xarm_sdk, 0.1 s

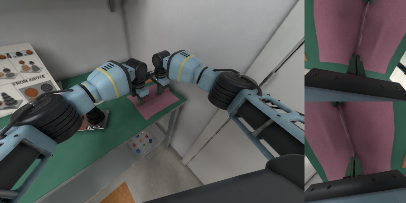R 677 -155 833, 0 0 -100, 90 43 0, 2. L 614 -30 833, 1 0 -100, -91 -42 0, 2. Base. Head -11 46. Camera 212 -16 1249, 68 -14 -72, -20 -98 0
right.set_servo_cartesian([676.8, -155.0, 833.3, 179.9, -0.1, 115.2])
right.set_gripper_position(15)
left.set_servo_cartesian([614.0, -29.7, 833.3, -179.8, -0.2, -65.0])
left.set_gripper_position(16)
base.move(0.0, 0.0, 0.0)
head.move(-11.5, 45.8)

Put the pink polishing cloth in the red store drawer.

right.set_servo_cartesian([676.7, -155.9, 834.3, 180.2, -0.2, 115.2])
right.set_gripper_position(0)
left.set_servo_cartesian([614.0, -29.7, 834.3, -180.0, -0.1, -65.0])
left.set_gripper_position(0)
base.move(-0.2, 0.1, 0.0)
head.move(-11.3, 45.8)
